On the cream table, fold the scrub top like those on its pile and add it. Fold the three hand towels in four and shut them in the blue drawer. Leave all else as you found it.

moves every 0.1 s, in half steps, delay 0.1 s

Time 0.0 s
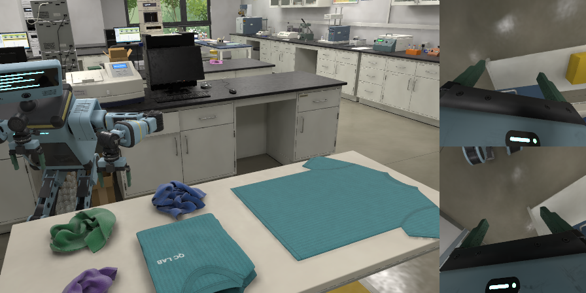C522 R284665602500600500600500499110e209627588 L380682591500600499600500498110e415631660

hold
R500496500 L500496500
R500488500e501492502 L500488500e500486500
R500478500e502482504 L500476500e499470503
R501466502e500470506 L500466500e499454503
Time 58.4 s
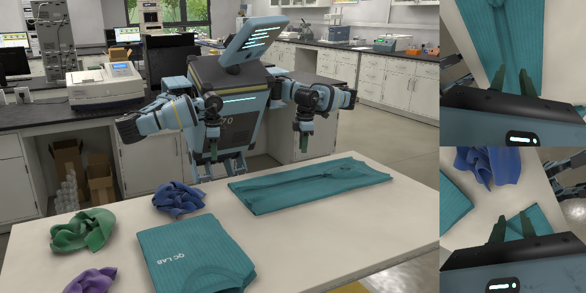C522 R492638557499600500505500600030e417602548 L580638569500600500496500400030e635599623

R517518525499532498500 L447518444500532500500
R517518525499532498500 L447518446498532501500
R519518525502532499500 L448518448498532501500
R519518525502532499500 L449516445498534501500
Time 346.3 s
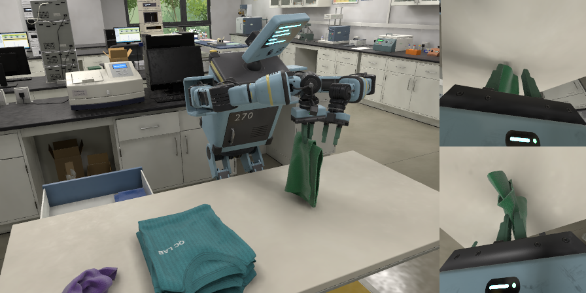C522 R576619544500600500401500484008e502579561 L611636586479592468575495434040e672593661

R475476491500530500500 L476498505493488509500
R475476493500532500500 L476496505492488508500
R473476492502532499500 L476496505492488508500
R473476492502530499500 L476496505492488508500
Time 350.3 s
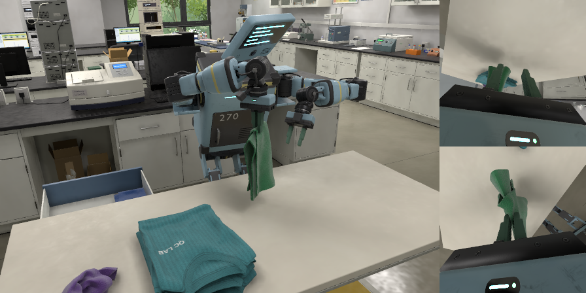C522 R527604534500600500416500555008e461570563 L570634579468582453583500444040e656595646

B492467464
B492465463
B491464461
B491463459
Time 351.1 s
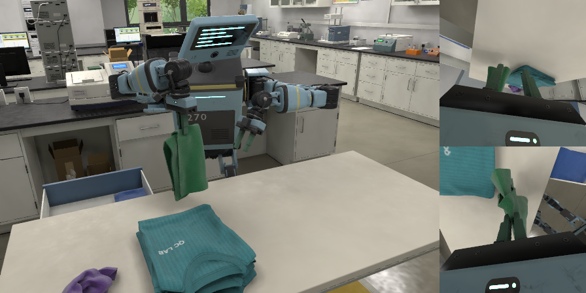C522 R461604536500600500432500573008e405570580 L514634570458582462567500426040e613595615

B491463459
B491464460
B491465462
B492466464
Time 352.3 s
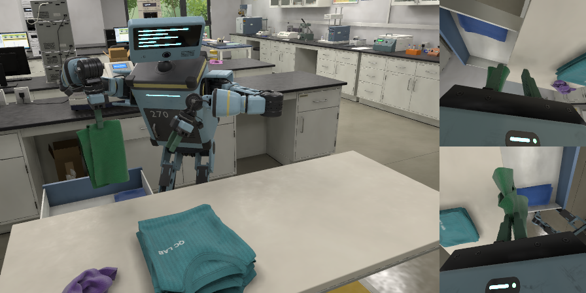C522 R383604560500600500456500590008e341570619 L444634577449582475543500410040e550595591

B498492492
B499496496
hold
hold
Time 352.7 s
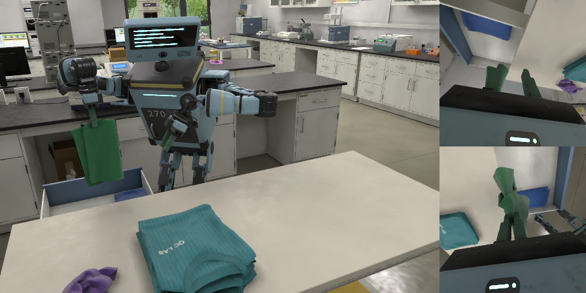C522 R378604563500600500458500591008e336570624 L439634579448582476541500409040e544595590

hold
hold
hold
hold
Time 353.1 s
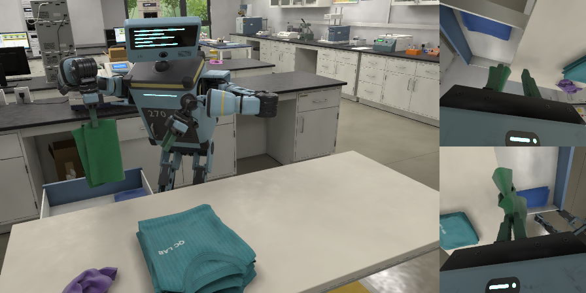C522 R379604562500600500458500591008e336570624 L439634578448582476541500409040e545595590

hold
hold
hold
hold
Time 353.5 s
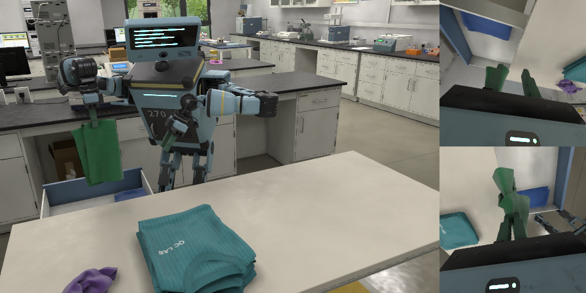C522 R379604562500600500458500591008e336570624 L439634578448582476541500409040e545595590

hold
hold
hold
hold
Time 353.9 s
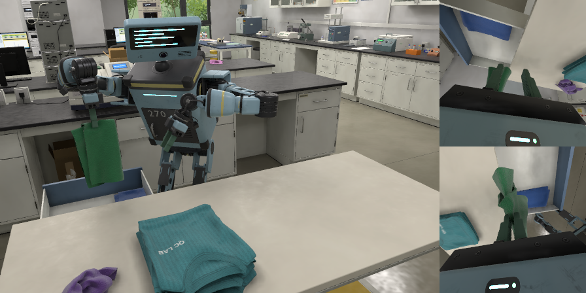C522 R379604562500600500458500591008e336570624 L439634578448582476541500409040e545595590

hold
hold
hold
hold
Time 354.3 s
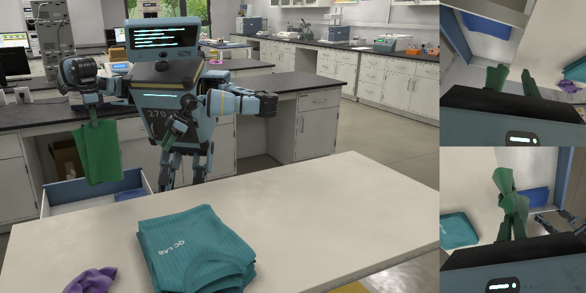C522 R379604562500600500458500591008e336570624 L439634578448582476541500409040e545595590

hold
hold
hold
hold
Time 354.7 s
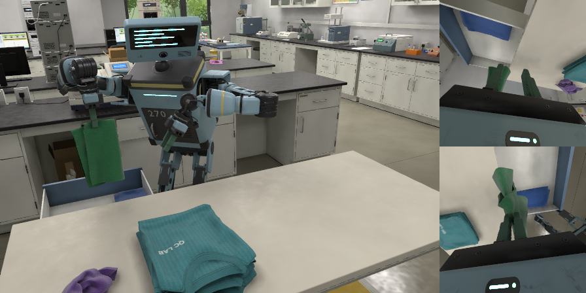C522 R379604562500600500458500591008e336570624 L439634578448582476541500409040e545595590

hold
hold
hold
hold
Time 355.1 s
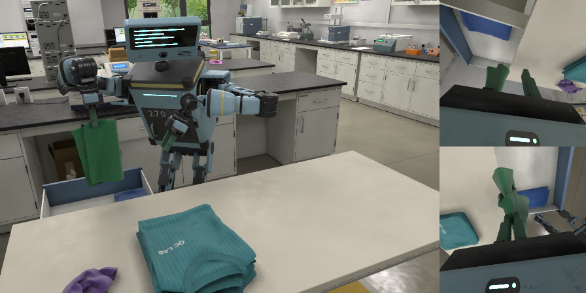C522 R379604562500600500458500591008e336570624 L439634578448582476541500409040e545595590

hold
hold
hold
R483522507500506500500
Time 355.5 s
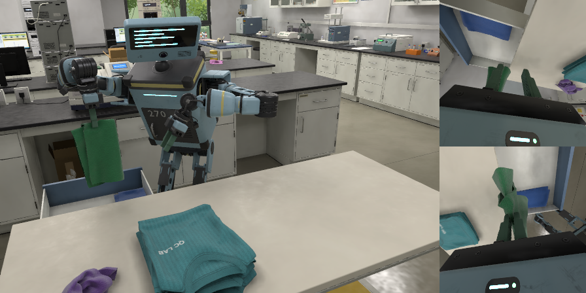C522 R379604562500600500458500591008e336570624 L439634578448582476541500409040e545595590

R467542514500508500500
R459552517500510500500
R463552515500510500500
R471566508
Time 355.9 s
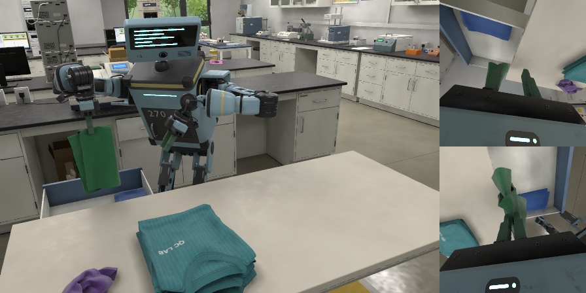C522 R372613565500600500462500593008e329574627 L439634578448582476541500409040e545595590

R481578495e479536507
R485586489e487538501
R488586488e491542499
R497592477500502500500e506544489
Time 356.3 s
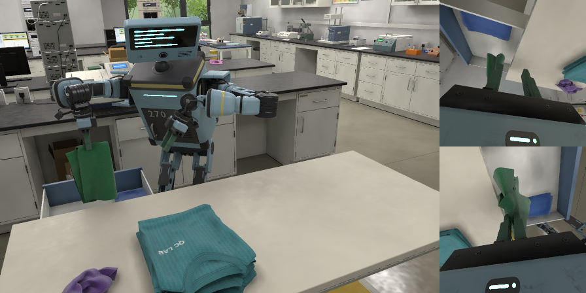C522 R368630565500600500463500593008e324582628 L439634578448582477541500409040e545595590

R509598464e525548477
R519602457e536550472
R516598465e532548478
R496584510e489540509
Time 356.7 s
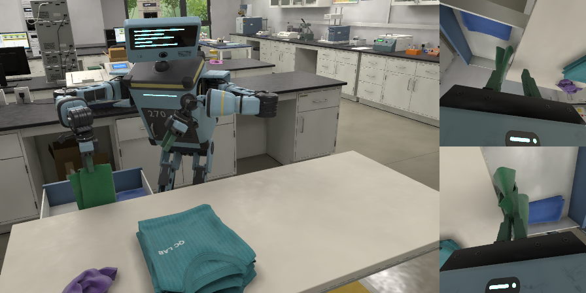C522 R370652557500600501463499593008e328592624 L439634578448582476541500409040e545595590

R475566560e446528537
R465542582
R466524585
R469514582
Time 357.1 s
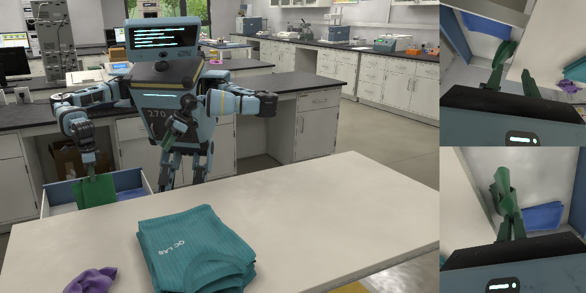C522 R365664570500600500463500593008e321599630 L439634578448582476541500409040e545595590

R469514578
R479508550
hold
R500500500
